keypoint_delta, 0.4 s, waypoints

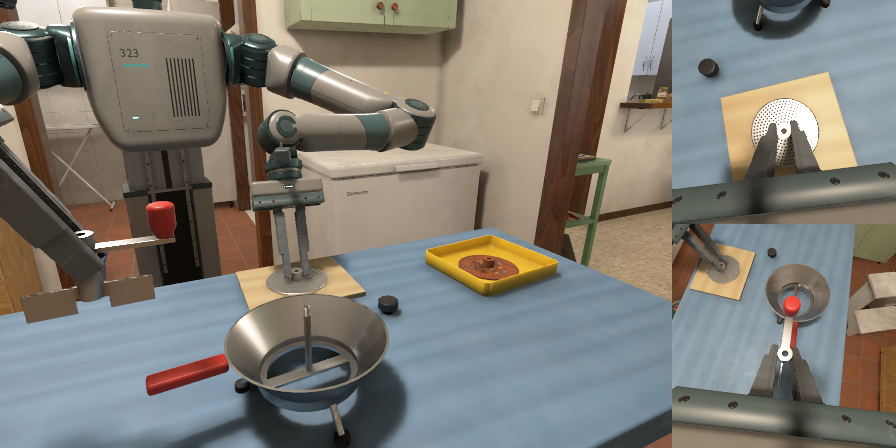R -223 138 320, 41 88 22, 45 1 -89, 19. L -76 315 661, 12 91 -39, -96 0 -28, 21. Base. Camera 346, 0 32 95, 100 1 0

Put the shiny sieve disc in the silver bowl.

R500499500509501483491501518 L507439460520499506479499493 B500500500
